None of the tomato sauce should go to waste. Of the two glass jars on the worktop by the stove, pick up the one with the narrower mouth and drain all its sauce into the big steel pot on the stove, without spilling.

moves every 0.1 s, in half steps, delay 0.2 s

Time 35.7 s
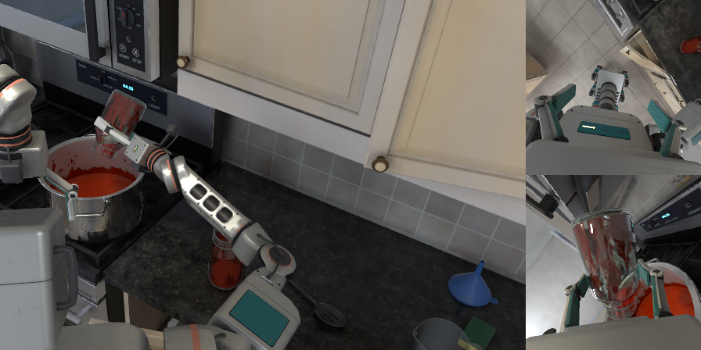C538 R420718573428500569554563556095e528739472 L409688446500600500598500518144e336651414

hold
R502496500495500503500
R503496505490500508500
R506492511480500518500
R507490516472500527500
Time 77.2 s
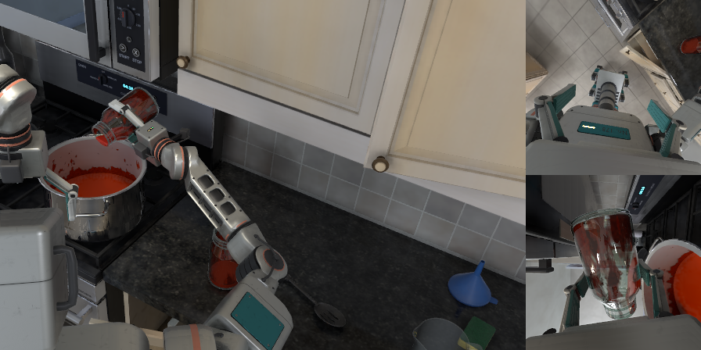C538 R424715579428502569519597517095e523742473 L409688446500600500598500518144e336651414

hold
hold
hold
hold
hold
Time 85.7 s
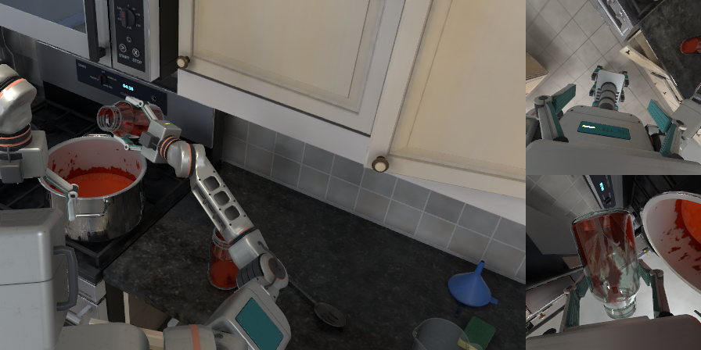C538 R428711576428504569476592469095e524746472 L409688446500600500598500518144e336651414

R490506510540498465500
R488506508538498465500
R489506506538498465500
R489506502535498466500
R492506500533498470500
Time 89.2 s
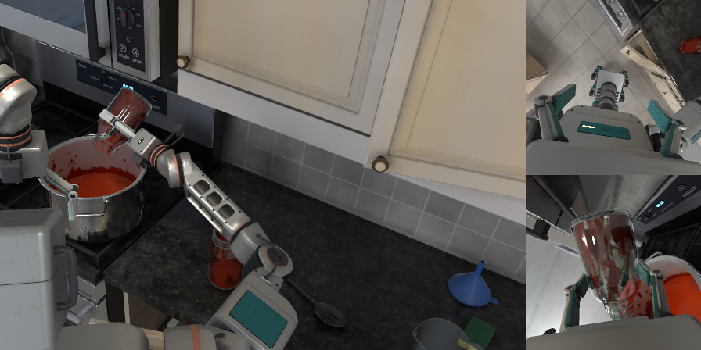C538 R421717576427500569542579545095e526739473 L409688446500600500598500518144e336651414

R494500489515500489500
R494500489515500489500
R494500489515500489500
R494500489515498489500
R495498487516498489500
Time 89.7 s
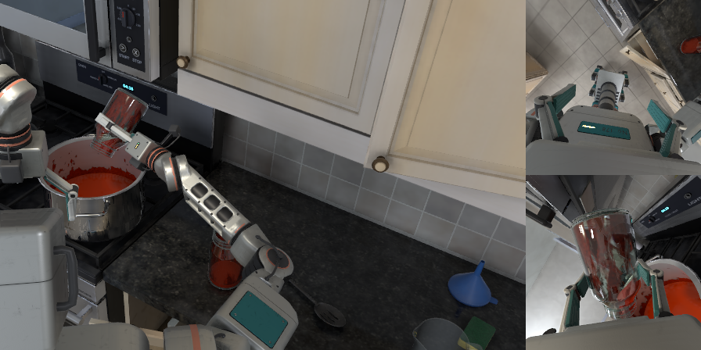C538 R420717574427499569548571552095e527740472 L409688446500600500598500518144e336651414

R495498487516498489500
R495498487516500489500
R494500489514500491500
R494498489514500491500
R494498489512500490500
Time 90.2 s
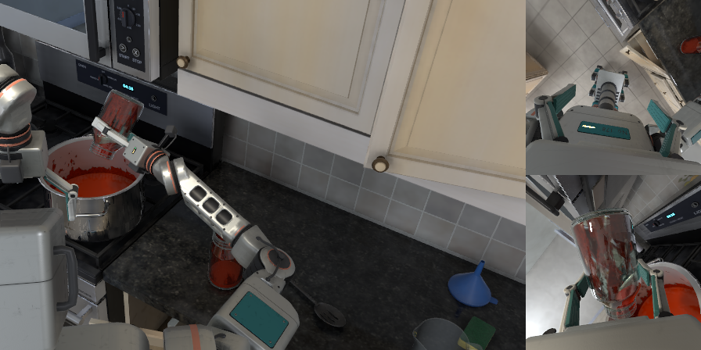C538 R419718571427497568553561559095e528741472 L409688446500600500598500518144e336651414

R496496489512500492500
R498498491
R497498493507500497500
hold
R498498498502500498500
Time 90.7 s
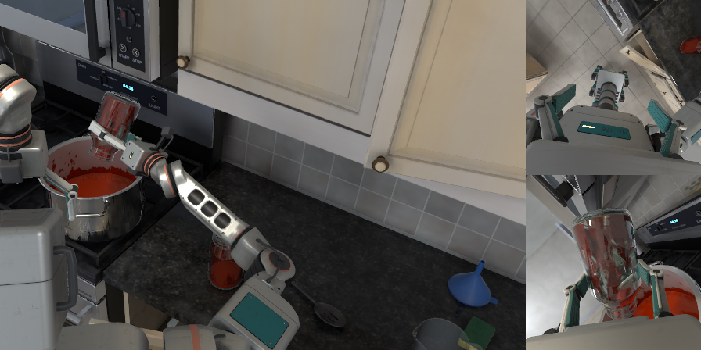C538 R418718570427496568556553564095e528742472 L409688446500600500598500518144e336651414

hold
hold
hold
hold
R498498498502500498500
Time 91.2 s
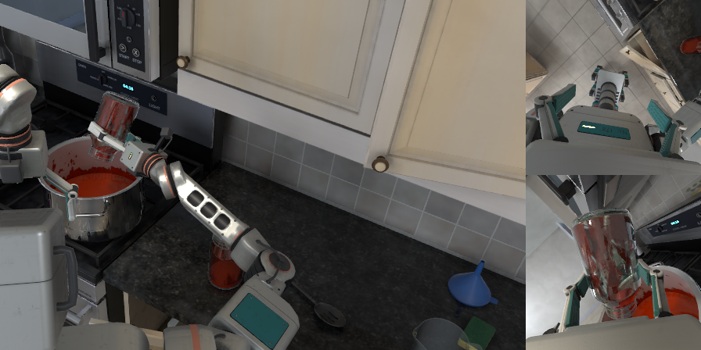C538 R418718569426495568556551565095e528742472 L409688446500600500598500518144e336651414

R499498496505500497500
R497498493507500495500
R498498491509500494500
R496496489510500492500
R496496489512500492500
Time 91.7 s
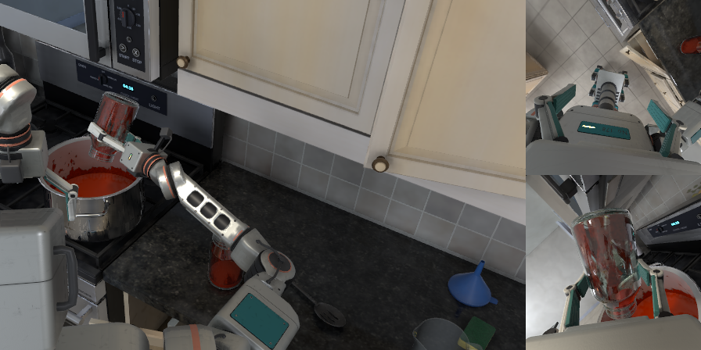C538 R418718569426495568557550565095e528743471 L409688446500600500598500518144e336651414

R494496489512500492500
R494498489512500492500
R494498489512500492500
R495498487512500490500
R495496487512500490500
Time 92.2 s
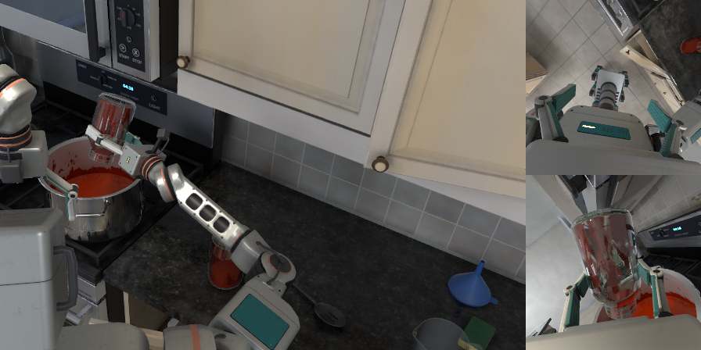C538 R417718567426494567559542569095e528743471 L409688446500600500598500518144e336651414

R497496487512500490500
R494496489512500492500
R494496489512500492500
R494496489512500492500
R495496487512500492500
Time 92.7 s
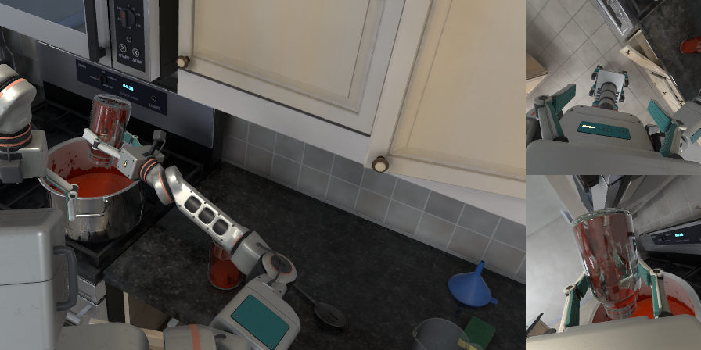C538 R416718565426494567562532572095e529744471 L409688446500600500598500518144e336651414

R497496487512500492500
R497496487512500492500
R497496487512500490500
R494496489512500490500
R494496489512500490500
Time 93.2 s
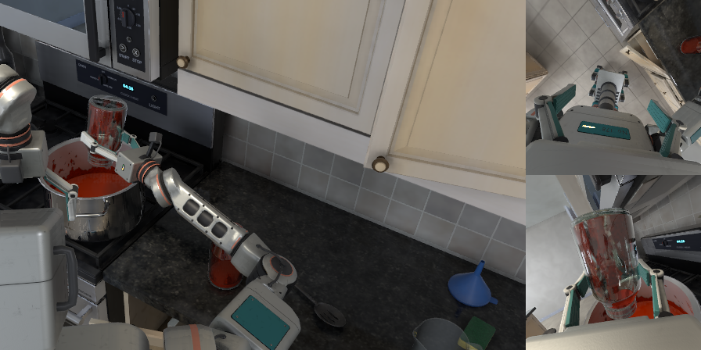C538 R415717562426492566563523574095e529745470 L409688446500600500598500518144e336651414

R496496489512502492500
R496496489512502492500e496514497
R496496489510502492500e495516497
R496496491509500494500e496514497
R497496493507500495500e496508499
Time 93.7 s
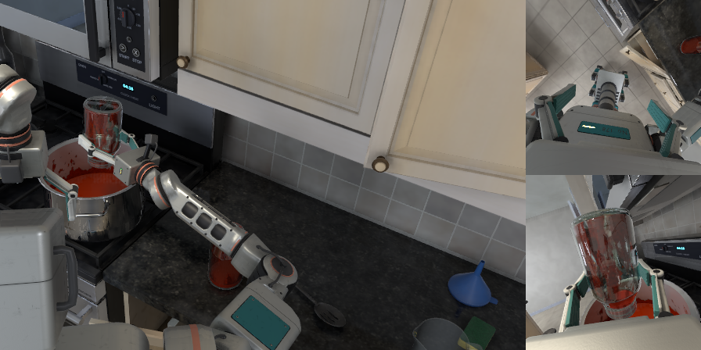C538 R414717560426492566565513575095e530745470 L409688446500600500598500518144e336651414

hold
R498498498502500498500
hold
hold
hold
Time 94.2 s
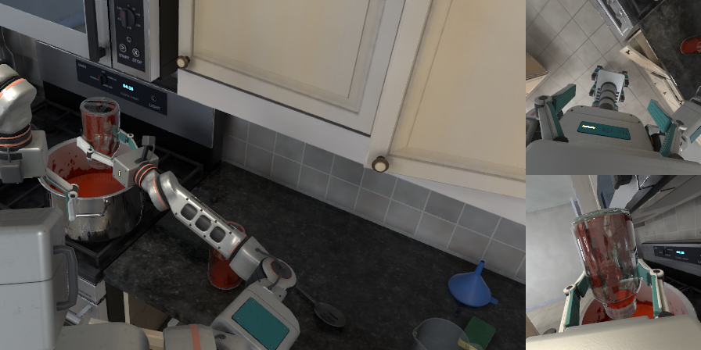C538 R414717559425491566566508575095e529747470 L409688446500600500598500518144e336651414

hold
hold
hold
hold
hold
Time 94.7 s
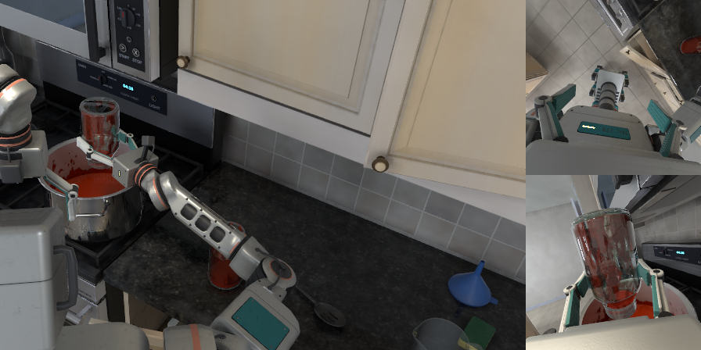C538 R414717559425491566566507575095e529747470 L409688446500600500598500518144e336651415

R498490498503500496500
R496482497507500493500
R493464496515502487500
R489448496522502480500
R483430493529504475500
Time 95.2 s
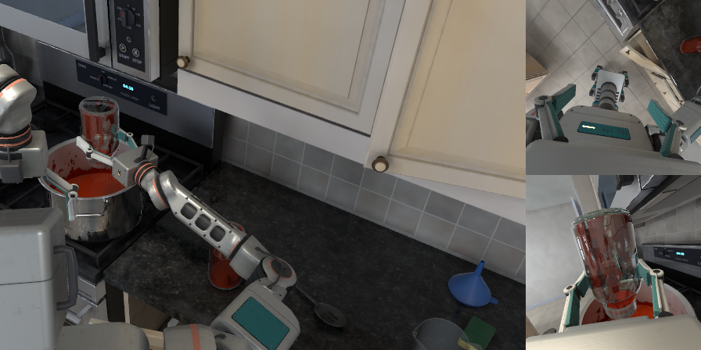C538 R413716559425491566566505575095e529746470 L409688446500600500598500518144e336651415

R481422492535504470500
R479422492535504470500
R483430493532504472500
R487446493525504478500
R491462496517502485500
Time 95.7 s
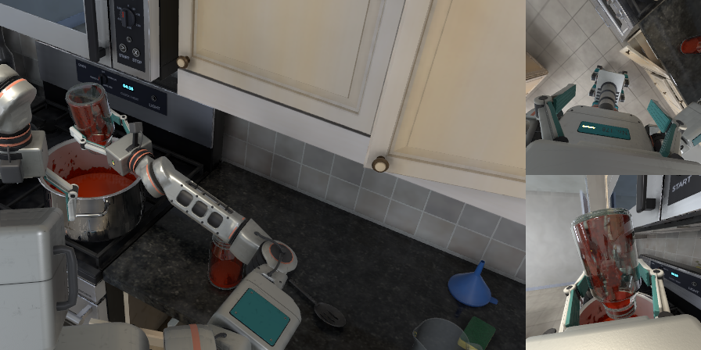C538 R410704558425491566566480572095e528734473 L409688446500600500598500518144e336651415

R495476497
R496488499505500497500
R498494498502500498500
hold
hold
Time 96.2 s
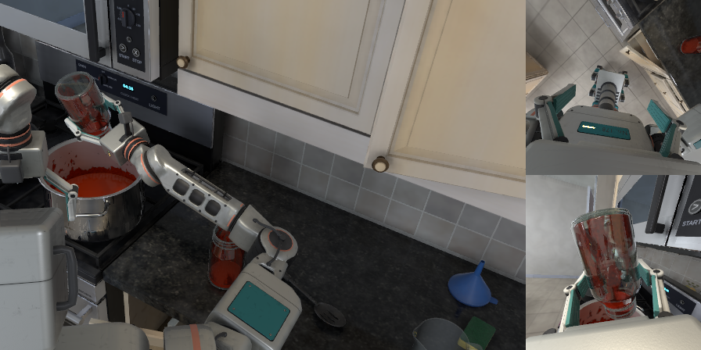C538 R408697557425491566564465568095e528726474 L409688446500600500598500518144e336651415

hold
hold
hold
hold
hold
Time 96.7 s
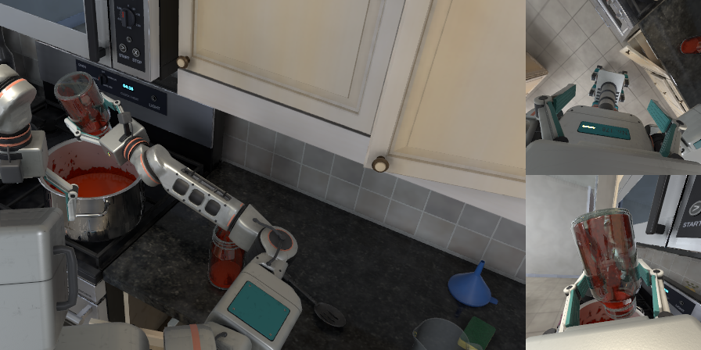C538 R408697557425491566564465568095e528726474 L409688446500600500598500518144e336651415

hold
hold
hold
hold
hold
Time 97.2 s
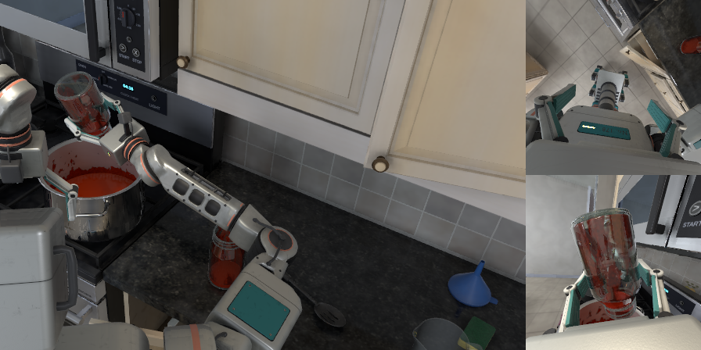C538 R408696557425491566564465568095e528726474 L409688446500600500598500518144e336651415

hold
hold
hold
hold
hold
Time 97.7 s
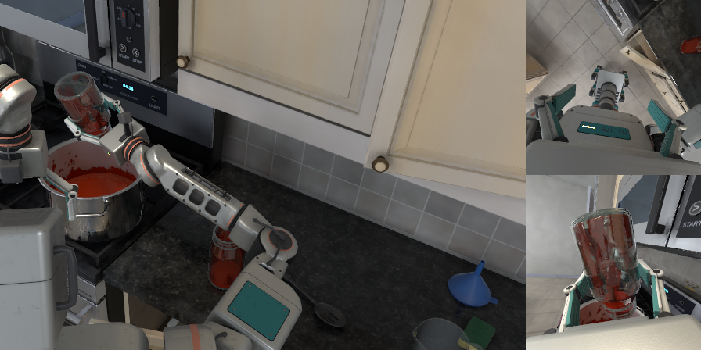C538 R408697557425491566564465568095e528726474 L409688446500600500598500518144e336651415

hold
hold
hold
hold
hold
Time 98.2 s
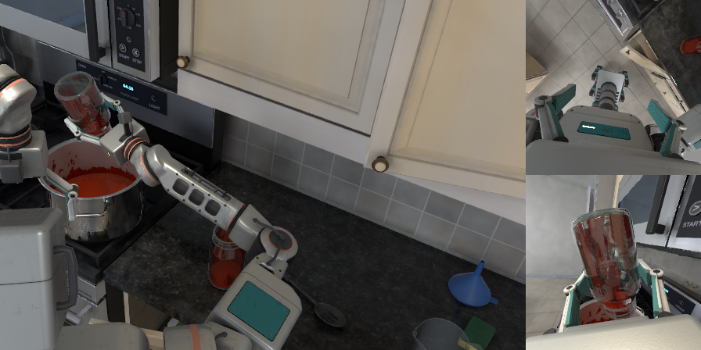C538 R408697557425491566564465568095e528726474 L409688446500600500598500518144e336651415

hold
hold
hold
hold
hold
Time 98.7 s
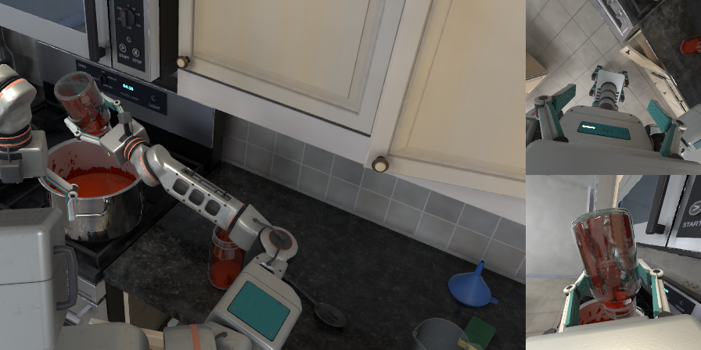C538 R408697557425491566564465568095e528726474 L409688446500600500598500518144e336651415

hold
R500510500502500498500
R500524502505500495500
R497548504510502492500
R497566505513502488500
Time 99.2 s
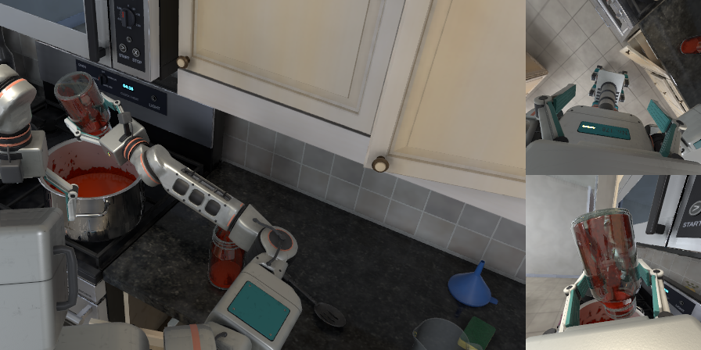C538 R408697557425491566564464568095e528726474 L409688446500600500598500518144e336651415

R495566505513502488500
R494556501510502492500
R479534482507500495500e482558498
R471516470e472568498
R503504505e488538498
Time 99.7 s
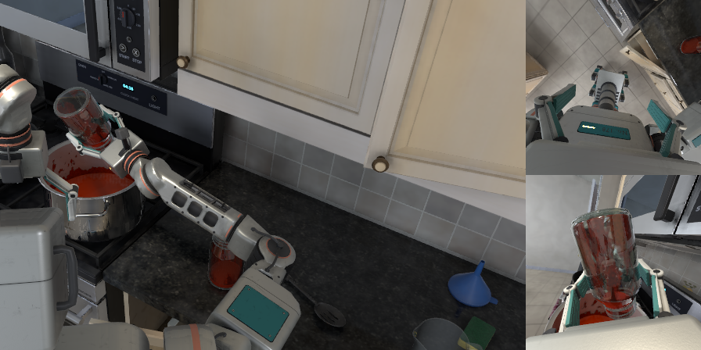C538 R408708558425492566562455564095e527734473 L409688446500600500598500518144e336651415

R538500542e513494497
R522498523e511490498
R484498478e490516500
R489496485e492514500
R518496522e508486500
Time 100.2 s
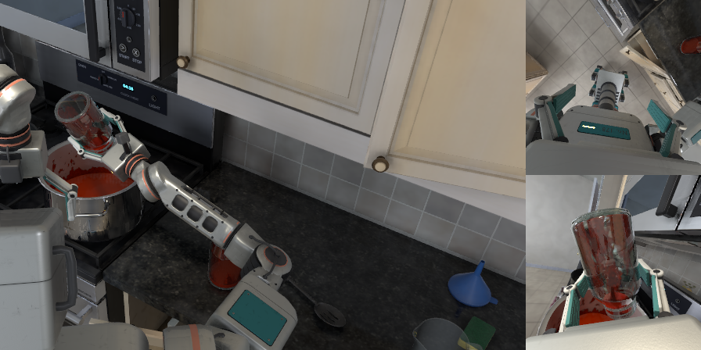C538 R409710560425491566561454564095e526739473 L409688446500600500598500518144e336651414

R512498513e510482500
R484498476e487514502
R491498486
R522494525
R530496533e516472499
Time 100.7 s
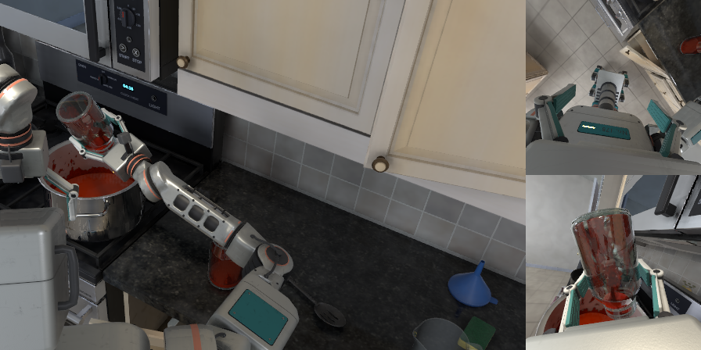C538 R408710559425491566561454564095e526739473 L409688447500600500598500518144e336651414

R511498508502500500500
R483498482507502493500
R472498476515502487500
R478498485520504482500
R487502493520502482500
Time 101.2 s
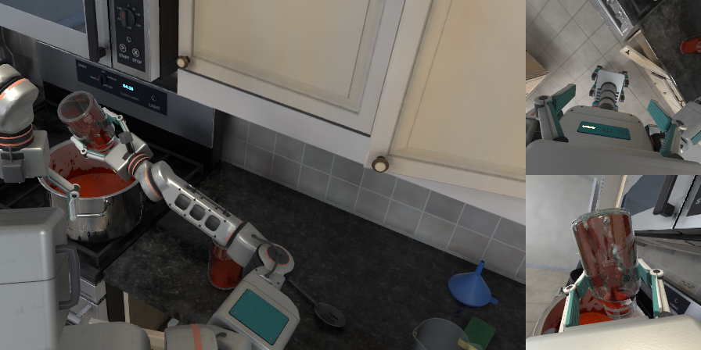C538 R409710559425491566561452563095e526739473 L409688446500600500598500518144e336651415

R493502496515502487500
hold
hold
hold
hold
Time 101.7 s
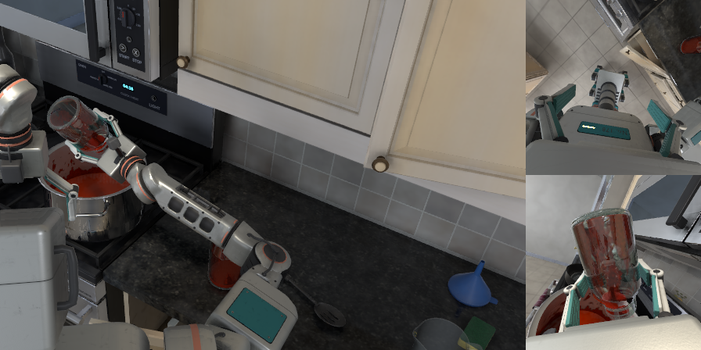C538 R405711557425491566557439556095e525738473 L409688446500600500598500518144e336651415

hold
hold
hold
hold
hold
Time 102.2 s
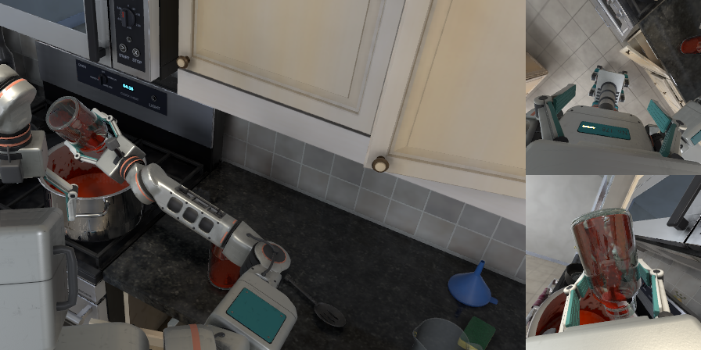C538 R405711557425492566556439556095e525738473 L408688446500600500598500518144e336651415

hold
hold
hold
hold
hold
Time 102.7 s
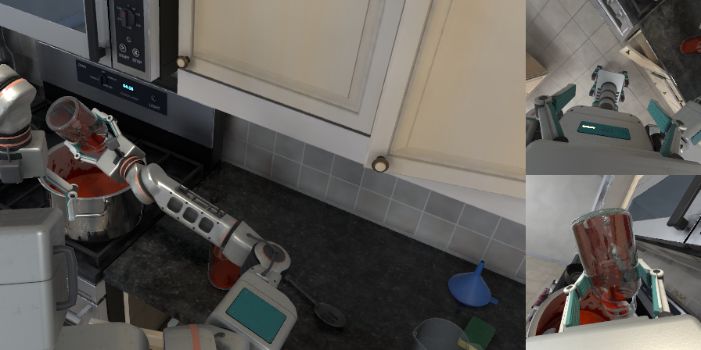C538 R405711557425492566556439556095e525738473 L408688446500600500598500518144e336651415

hold
hold
hold
hold
hold
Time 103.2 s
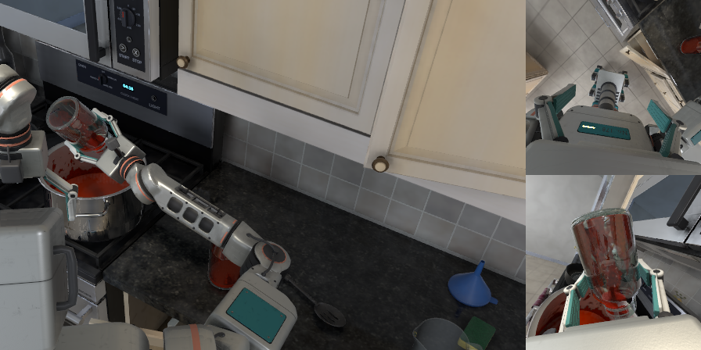C538 R405711557425492566556439556095e525738473 L409688446500600500598500518144e336651415

hold
hold
hold
hold
hold
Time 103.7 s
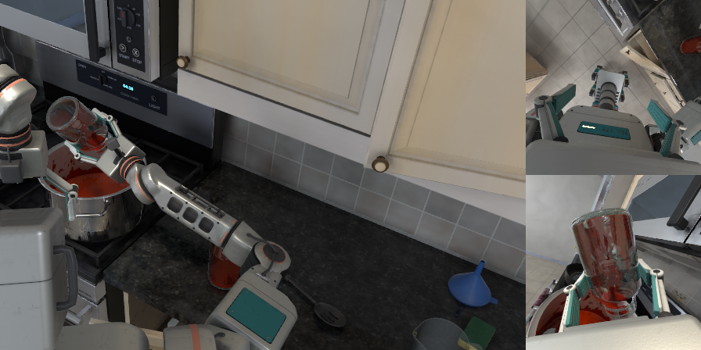C538 R405711557425492566556439556095e525738473 L409688446500600500598500518144e336651415

hold
hold
hold
hold
hold
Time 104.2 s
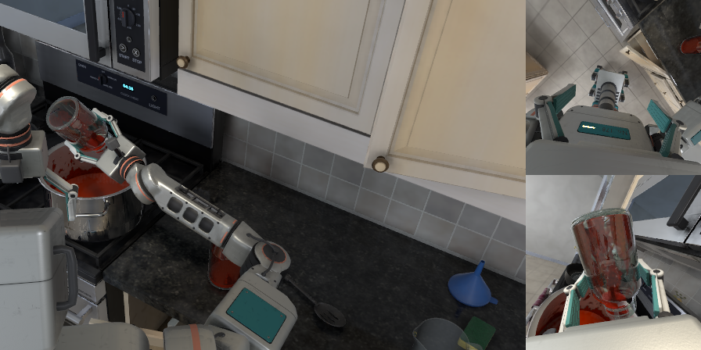C538 R405711557425492566556439556095e525738473 L409688446500600500598500518144e336651415

hold
hold
hold
hold
hold
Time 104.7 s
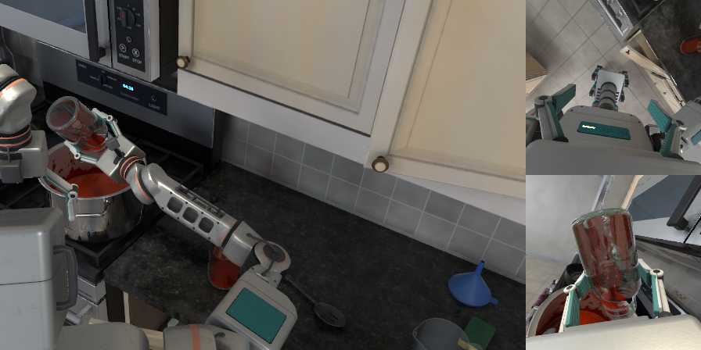C538 R405711557425492566556439556095e525738473 L409688446500600500598500518144e336651415

hold
hold
hold
hold
hold
